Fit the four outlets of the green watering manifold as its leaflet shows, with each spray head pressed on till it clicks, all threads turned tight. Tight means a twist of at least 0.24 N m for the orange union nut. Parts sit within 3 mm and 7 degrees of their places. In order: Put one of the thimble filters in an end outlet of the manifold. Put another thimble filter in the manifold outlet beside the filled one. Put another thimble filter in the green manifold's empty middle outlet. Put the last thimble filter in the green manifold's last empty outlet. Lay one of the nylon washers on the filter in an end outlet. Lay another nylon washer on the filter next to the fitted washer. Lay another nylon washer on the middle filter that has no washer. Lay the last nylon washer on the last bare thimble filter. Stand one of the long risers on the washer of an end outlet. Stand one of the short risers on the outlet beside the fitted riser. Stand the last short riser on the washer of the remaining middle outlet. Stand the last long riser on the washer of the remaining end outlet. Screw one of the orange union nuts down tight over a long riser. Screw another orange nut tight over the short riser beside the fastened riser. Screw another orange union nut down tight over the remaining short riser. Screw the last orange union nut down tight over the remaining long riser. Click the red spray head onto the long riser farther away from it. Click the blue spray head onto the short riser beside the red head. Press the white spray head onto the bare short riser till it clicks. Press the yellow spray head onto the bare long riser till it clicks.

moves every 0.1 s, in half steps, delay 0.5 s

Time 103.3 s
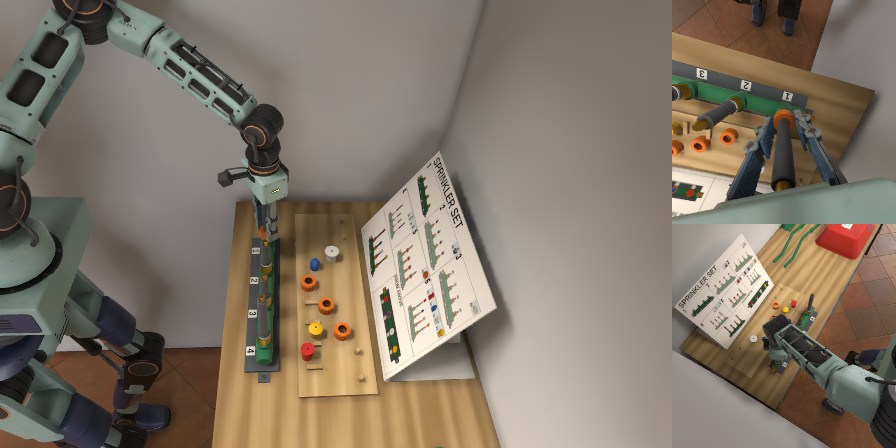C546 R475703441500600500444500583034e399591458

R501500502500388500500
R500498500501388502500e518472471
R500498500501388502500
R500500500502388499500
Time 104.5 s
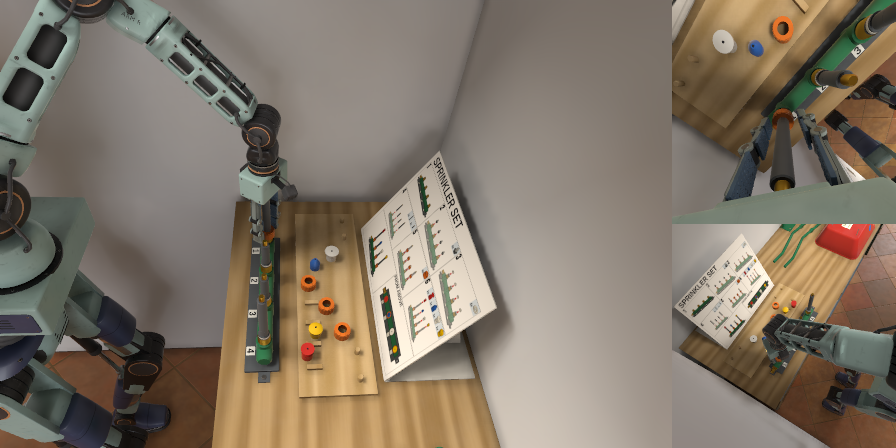C546 R474703441500600500461500408046e408576442

R500500500502388499500
R498498501503388501500e517490469
R500500500500390500500
R501500502500388500500
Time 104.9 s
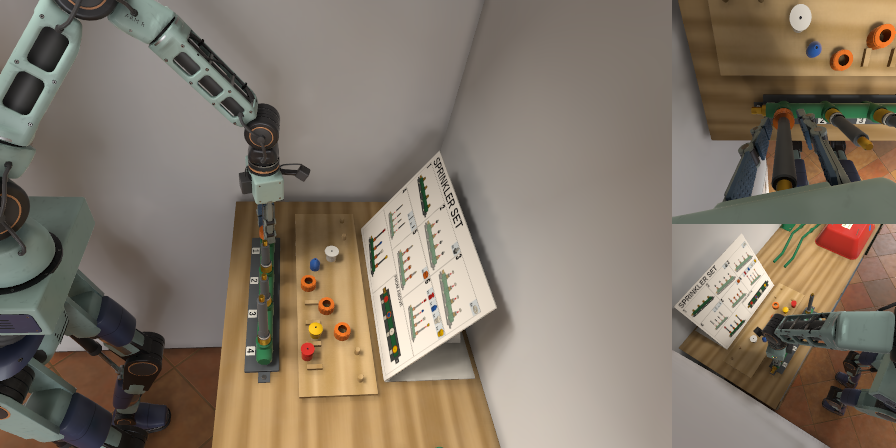C546 R474703441499600499543500410046e412572434

R500500500500388500500
R502500499500390500500
R500500500500390500500
R500500500500388500500
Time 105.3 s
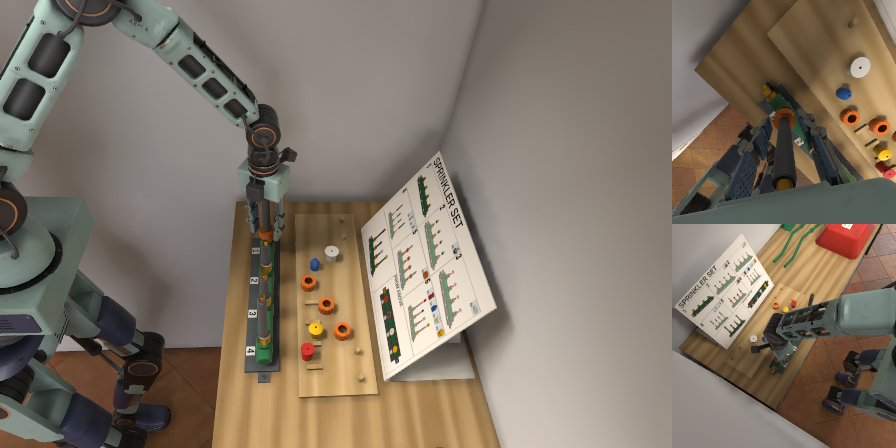C546 R474703441500600500599500483046e417568425

R499500498501388502500e517498469
R500500500501388502500
R500500500502390499500
R500500500502398499500
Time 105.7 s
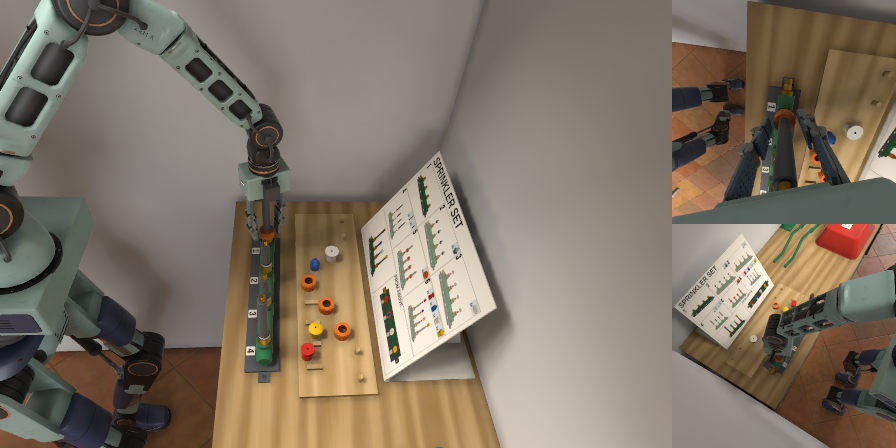C546 R474703441500600499584501554046e421567419

R500498500500436500500
R500500500500476500500
hold
hold
